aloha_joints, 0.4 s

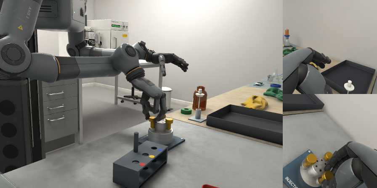R joints -11 34 -41 120 -20 -80 79, 414 -203 94, 1 0 -100, 87 -50 1, 18, tips 17 29 123, 25 63 124, 6 63 124, -13 40 66. L joints -12 34 -24 117 -2 -21 75, 541 152 216, 43 -64 -64, -90 -29 -32, 96, tips 17 13 122, 29 -106 123, 6 -107 125, -18 -107 121. Torso joints 773. Base. Camera 341 -972 337, 4 98 -21, 100 -3 4
[-0.201, 0.589, -0.427, 2.043, -0.027, -0.371, 1.317, 1.00, 0.017, 0.013, 0.122, 0.029, -0.106, 0.123, 0.006, -0.107, 0.125, -0.018, -0.107, 0.121, -0.196, 0.586, -0.713, 2.102, -0.341, -1.401, 1.375, 0.18, 0.017, 0.029, 0.123, 0.025, 0.063, 0.124, 0.006, 0.063, 0.124, -0.013, 0.040, 0.066, 0.773, 0.000, 0.000, 0.000]

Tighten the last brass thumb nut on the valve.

[-0.201, 0.588, -0.428, 2.046, -0.029, -0.374, 1.317, 1.00, 0.017, 0.013, 0.122, 0.029, -0.106, 0.124, 0.006, -0.107, 0.125, -0.018, -0.107, 0.121, -0.108, 0.235, -0.639, 1.889, -0.514, -1.816, 1.754, 0.00, 0.024, 0.074, 0.100, 0.023, 0.040, 0.115, 0.006, 0.041, 0.113, -0.013, 0.040, 0.061, 0.772, 0.000, 0.000, 0.001]
